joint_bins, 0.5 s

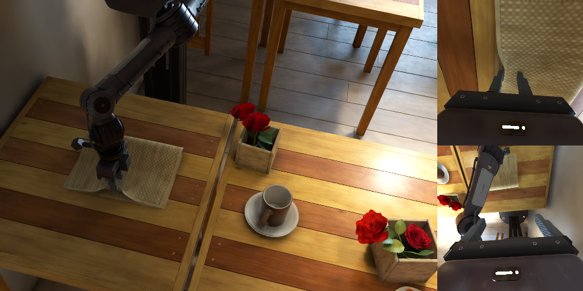R joints 170 -8 -145 73 -16 94 -160, 441 23 1318, 0 0 -100, 0 -100 0, 110. L joints 91 -2 -129 35 -66 31 45, 644 104 826, 0 0 -100, -100 -3 0, 30. Torso joints 696. Camera 1345 498 1892, -65 -11 -76, -23 97 6

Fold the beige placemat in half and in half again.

128 128 128 128 128 128 128 255 132 130 131 133 126 127 128 70 128
